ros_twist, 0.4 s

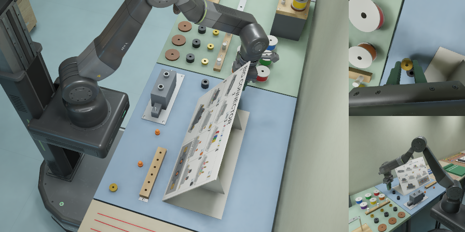R 567 244 57, -5 -3 -100, 42 -91 0, 25. Base. Camera 604 -684 1188, -17 53 -83, 95 30 0

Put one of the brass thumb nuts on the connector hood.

twist: {linear: {x: -0.214, y: 0.018, z: 0.122}, angular: {x: -0.03, y: 0.05, z: 1.40}}
gripper: {position: 0.001}
cmd_vel: {linear: {x: 0.000, y: 0.000}, angular: {z: 0.000}}
